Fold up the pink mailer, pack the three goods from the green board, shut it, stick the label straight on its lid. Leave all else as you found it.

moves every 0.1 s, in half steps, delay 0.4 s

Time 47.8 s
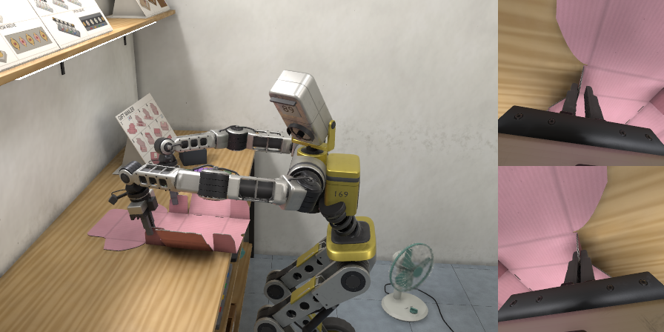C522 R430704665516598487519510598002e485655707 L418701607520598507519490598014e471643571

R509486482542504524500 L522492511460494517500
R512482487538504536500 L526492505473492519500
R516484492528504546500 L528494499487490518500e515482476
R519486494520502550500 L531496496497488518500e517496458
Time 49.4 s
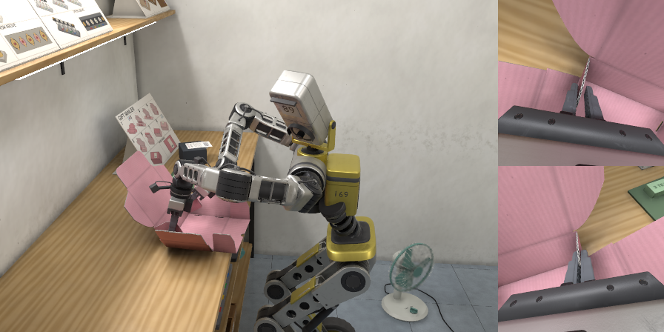C522 R444700660436571529533491594003e490633709 L435702606471596493502508600014e487637549

hold
hold
hold
hold
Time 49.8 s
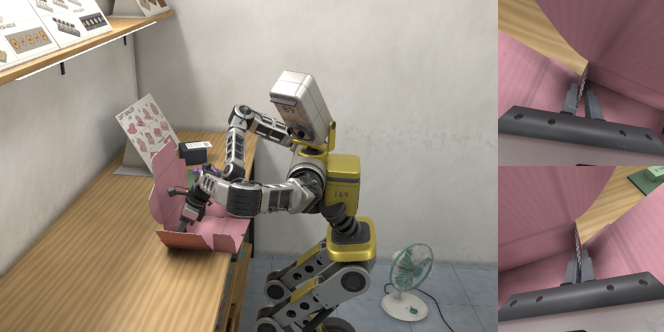C522 R449704658436572528533492594004e490635708 L437704606452588498501503600014e492641543

hold
L497502500
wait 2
L500500500500502500486
L502502497502508507500e512520484
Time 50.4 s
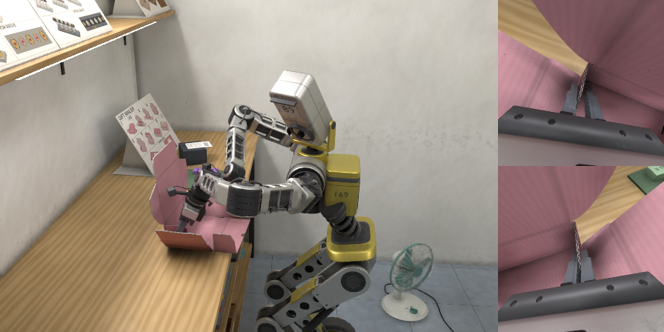C522 R449704658437572528533492594003e490635708 L437704606453588498501503600014e492641542

L504504495503514512500
R504518501 L502504497503510510500e517528478
hold
hold
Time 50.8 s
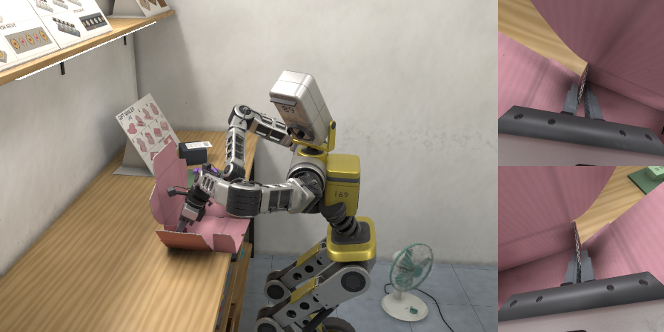C522 R450704658437572528533492594003e490635708 L437704605451587499503503600003e493643541

hold
hold
hold
R502504501503500490532 L500504500500504503500
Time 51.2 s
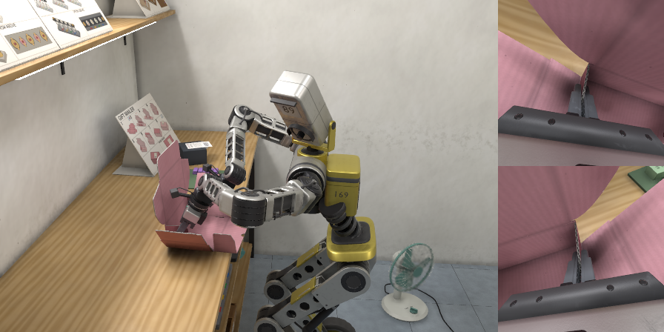C522 R450705658437572528533492594004e490635708 L438704605448585502507501600002e495646538

R509494502 L498506499500506503500
R548472496491494486500
R590456490478490483500e519466552
R617466488469488481500
R624488486469488481500
R607506488472488484500
